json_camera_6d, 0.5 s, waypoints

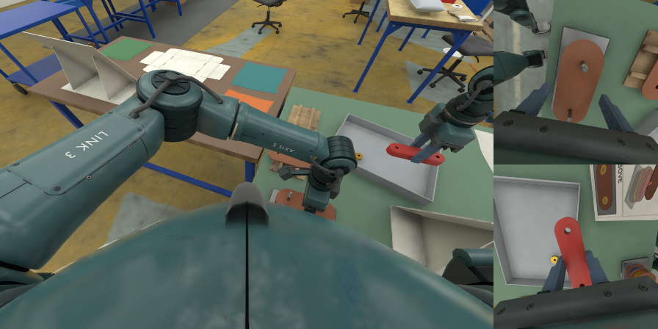R 463 -33 513, 0 57 82, -32 78 -54, 35. L 170 103 524, 0 57 82, 36 -77 53, 86. Base. Head 0 55. Camera 1421, 0 -57 -82
{"right": {"position": [0.463, -0.033, 0.513], "rotation": [0.948, 0.259, -0.185, -0.318, 0.779, -0.540], "gripper": 0.035}, "left": {"position": [0.170, 0.103, 0.524], "rotation": [-0.934, -0.292, 0.208, 0.358, -0.766, 0.533], "gripper": 0.086}, "base": [0.000, 0.000, 0.000], "head": [0.001, 0.960]}

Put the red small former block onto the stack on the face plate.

{"right": {"position": [0.463, -0.033, 0.513], "rotation": [0.948, 0.259, -0.185, -0.318, 0.779, -0.540], "gripper": 0.000}, "left": {"position": [0.170, 0.077, 0.486], "rotation": [-0.934, -0.293, 0.203, 0.357, -0.765, 0.536], "gripper": 0.086}, "base": [0.000, 0.000, 0.000], "head": [0.001, 0.943]}
